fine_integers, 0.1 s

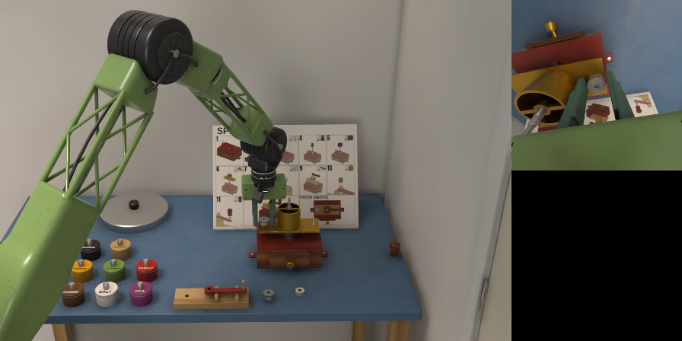R 861 -26 99, 0 0 -100, -67 75 0, 33. Base. Camera -285 -900 1002, 70 55 -46, 61 -79 -1
86149,-2632,9884,11197,-29327,27,3277,0,0,0

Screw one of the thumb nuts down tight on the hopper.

86137,-2639,9885,16242,-26877,33,3277,-8,-6,-2
